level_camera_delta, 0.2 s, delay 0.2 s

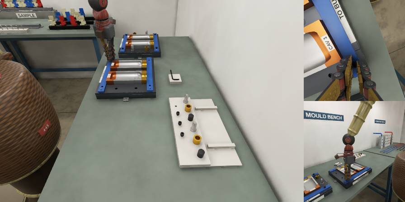R -236 414 831, -1 100 8, -93 -3 36, 10. Camera 481, 0 67 74, 100 1 0

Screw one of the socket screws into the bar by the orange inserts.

R502502499500500500515
